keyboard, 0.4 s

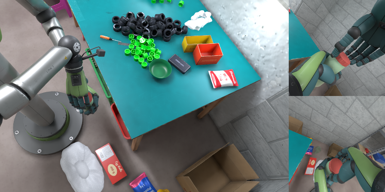R -160 769 337, 1 100 0, 19 -1 -98, 57, tips 15 11 124, 21 82 125, 4 84 125, -12 84 122, -27 86 109. L -167 830 294, -13 10 -99, -99 4 13, 6, tips 15 -32 121, 21 -59 123, 4 -48 122, -12 -52 120, -28 -69 108. Camera 953, 9 91 41, 99 -10 0

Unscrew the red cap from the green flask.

R> x10 thumb 0 6 0 middle 0 -7 0 ring 0 -7 0 little 0 -9 0 L> x6
